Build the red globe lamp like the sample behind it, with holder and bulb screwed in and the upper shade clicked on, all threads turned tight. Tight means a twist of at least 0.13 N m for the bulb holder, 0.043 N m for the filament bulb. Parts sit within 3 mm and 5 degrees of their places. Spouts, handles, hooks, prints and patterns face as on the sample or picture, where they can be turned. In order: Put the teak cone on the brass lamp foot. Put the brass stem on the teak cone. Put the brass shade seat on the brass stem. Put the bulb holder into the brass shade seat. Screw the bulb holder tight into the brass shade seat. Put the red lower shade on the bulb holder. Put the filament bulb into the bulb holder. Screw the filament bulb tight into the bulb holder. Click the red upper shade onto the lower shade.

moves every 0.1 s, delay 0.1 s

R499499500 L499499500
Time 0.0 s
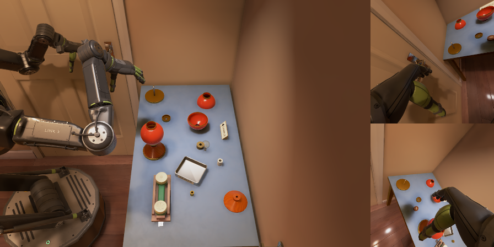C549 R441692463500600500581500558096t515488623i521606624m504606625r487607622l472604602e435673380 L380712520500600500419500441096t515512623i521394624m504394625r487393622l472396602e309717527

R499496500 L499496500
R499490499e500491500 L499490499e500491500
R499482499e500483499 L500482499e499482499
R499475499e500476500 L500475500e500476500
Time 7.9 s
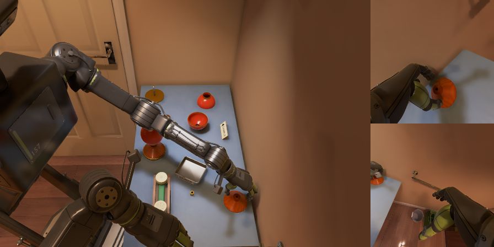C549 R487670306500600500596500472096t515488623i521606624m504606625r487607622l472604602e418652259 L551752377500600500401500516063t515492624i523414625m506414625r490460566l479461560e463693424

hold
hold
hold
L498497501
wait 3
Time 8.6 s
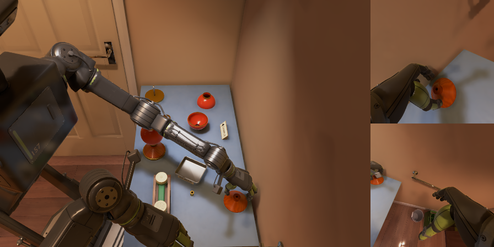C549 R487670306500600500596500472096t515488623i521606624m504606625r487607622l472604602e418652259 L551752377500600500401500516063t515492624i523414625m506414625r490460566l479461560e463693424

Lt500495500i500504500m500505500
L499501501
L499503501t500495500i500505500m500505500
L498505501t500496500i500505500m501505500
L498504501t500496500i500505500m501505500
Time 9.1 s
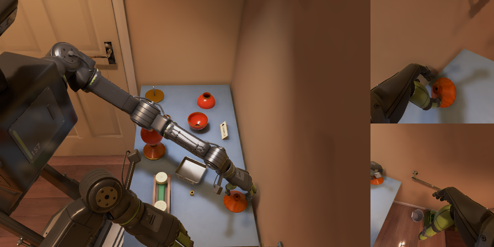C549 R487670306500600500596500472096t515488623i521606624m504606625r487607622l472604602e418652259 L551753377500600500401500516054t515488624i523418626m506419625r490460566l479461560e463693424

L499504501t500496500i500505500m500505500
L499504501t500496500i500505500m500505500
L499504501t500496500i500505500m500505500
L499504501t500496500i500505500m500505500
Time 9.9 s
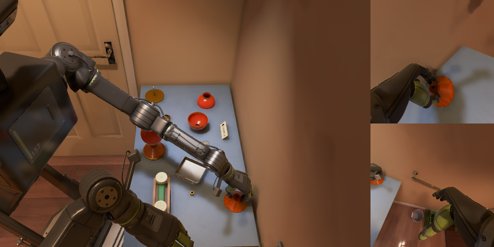C549 R487670306500600500596500472096t515488623i521606624m504606625r487607622l472604602e418652259 L551757378500600500401500516033t515479624i523430626m506431625r490460566l479461559e463693422

Lt500495500i500506500m500505500
Lt500495500i500506500m500500499
Lt499500500i500506500
Lt500497499i500501499m500502499
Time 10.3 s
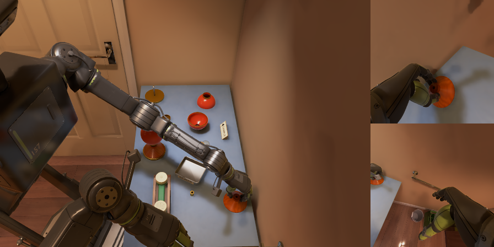C549 R487670306500600500596500472096t515488623i521606624m504606625r487607622l472604602e418652259 L551756378500600500401500516025t515476625i523436626m506435626r490460566l479461560e462693422

Lt501489497i500505498m500506499r500500499l500500499
Lt502480495i499508497m499510498r500500497l501500497
Lt502476493i498511496m499511496
Li498510497r500500497
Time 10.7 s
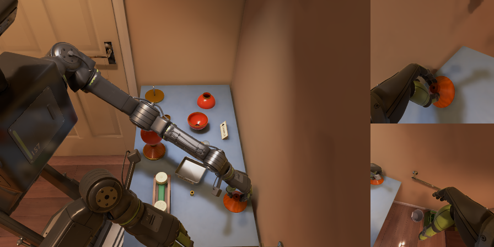C549 R487670306500600500596500472096t515488623i521606624m504606625r487607622l472604602e418652259 L551756378500600500401500516023t515475624i524438625m506436625r490460565l478461558e462693422

L499499501r500500497l501499497
L499495501
L498490502r500500497
L496486509500499500500t503479494i498512496r500500497l500500498
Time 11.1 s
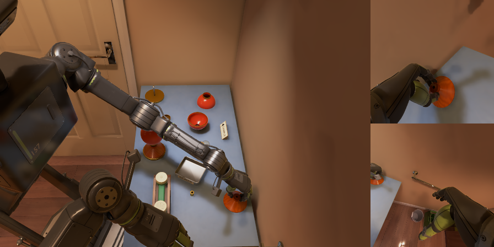C549 R487670306500600500596500472096t515488623i521606624m504606625r487607622l472604602e418652259 L551756378501600500401500516020t515473624i523437626m506438624r490460561l479460555e462693423

L494482517500498500500
L490478529499497500500t503481494i498514495m500504499r500499497l500500498e495506533
L487475538499496500500e492505541
L484475544500495501500e489504543
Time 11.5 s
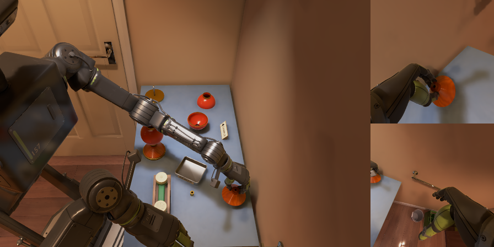C549 R487670306500600500596500472096t515488623i521606624m504606625r487607622l472604602e418652259 L549749385501600500401501513018t515472624i524436626m506441623r490460559l479460553e460696432

L483475545500495501500r500499499l500499499
L483476545500495501500
L483476545500495500500
L482477545500496500500t504481494i497515495r499499499l500499499
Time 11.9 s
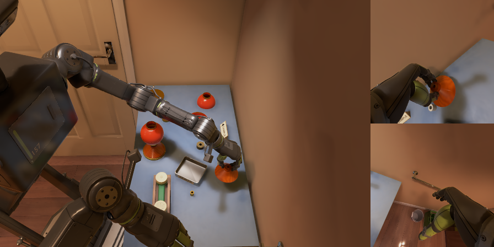C549 R487670306500600500596500472096t515488623i521606624m504606625r487607622l472604602e418652259 L541739404500600500400500506018t514471624i524436626m506441624r490459557l479459551e454697451

L481478546500496501500
L480479546500495501500
L479480545500495500500
L477481544500495500500
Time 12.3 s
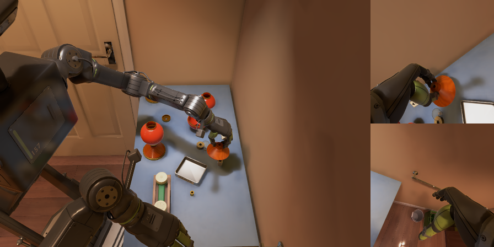C549 R487670306500600500596500472096t515488623i521606624m504606625r487607622l472604602e418652259 L533730424500600500400500499018t515472624i523436626m506441624r490458556l478458551e446694468

L476482544500495501500
L475484544500495501500
L473485544500495500500e472472538
L471487543500496500500e469468537
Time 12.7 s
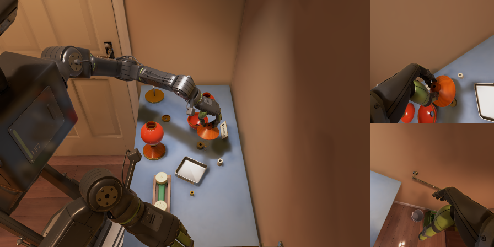C549 R487670306500600500596500472096t515488623i521606624m504606625r487607622l472604602e418652259 L523723443500600500400500491018t515472624i523436626m506441624r490458556l478458551e435687484

L470489543500496501500e467469532
L470491541500495501500e464476524
L470493539501495500500e460487516
L468495540501496500500e456500507
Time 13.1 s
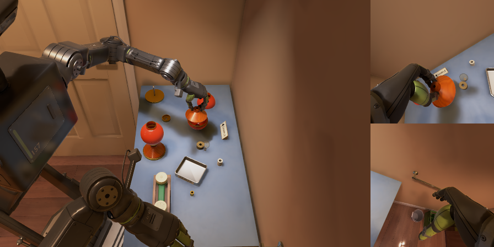C549 R487670306500600500596500472096t515488623i521606624m504606625r487607622l472604602e418652259 L511719462500600499401500485018t515472624i523436626m506441624r490458556l478458551e420675498

L467497541500496501500e454509500
L467499542500495501500e454509496
L466501542501495500500e456507494
L466503542501495500500
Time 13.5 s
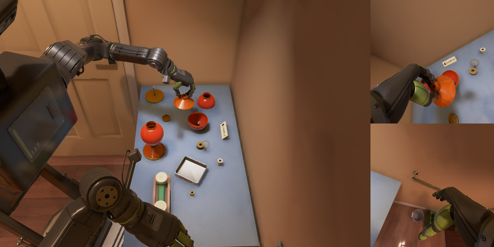C549 R487670306500600500596500472096t515488623i521606624m504606625r487607622l472604602e418652259 L497718479500600499402500478018t515472624i523436626m506441624r490458556l478458551e400676499

L466504541501495500500
L467505541501495500500e465507486
L467507540501495501500e469513482
L467509540500495500500t502481494m501503499r500499500e473510483
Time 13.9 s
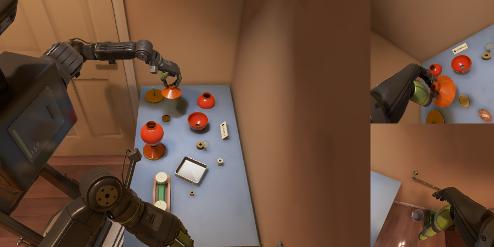C549 R487670306500600500596500472096t515488623i521606624m504606625r487607622l472604602e419652259 L482720498501600500404500471018t515472624i523436626m506441624r490458556l478458551e383679494

L467510539500495500500e478512482
L467511539501495500500e481511483
L469513537500495500500
L473514533500496501500
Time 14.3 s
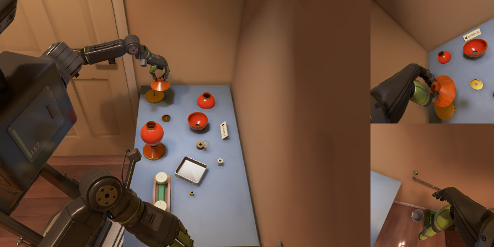C549 R487670306500600500596500472096t515488623i521606624m504606625r487607622l472604602e418652259 L468725515501600500407500464018t515472624i523436626m506441624r490457556l478458551e372684486

L478513526501497501500
L487511515501498500500
L494509506
L498505501
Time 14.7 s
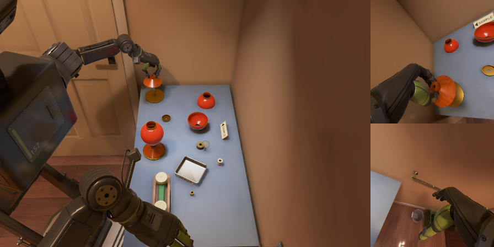C549 R487670306500600500596500472096t515488623i521606624m504606625r487607622l472604602e418652259 L459732526500600500408500460018t515472624i523436626m506441624r490457556l478458551e368684484

L500501499
hold
hold
hold
hold
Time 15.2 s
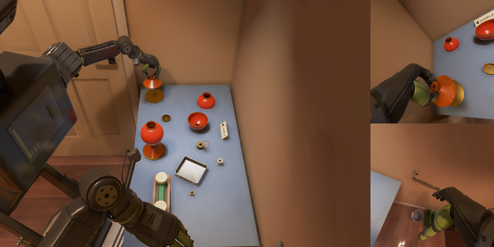C549 R487670306500600500596500472096t515488623i521606624m504606625r487607622l472604602e418652259 L458734527500600500409500460018t515472624i523436626m506441624r490457556l478458551e368685484

hold
L500498498
Li498516494m500503499
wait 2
L500498498502500499500
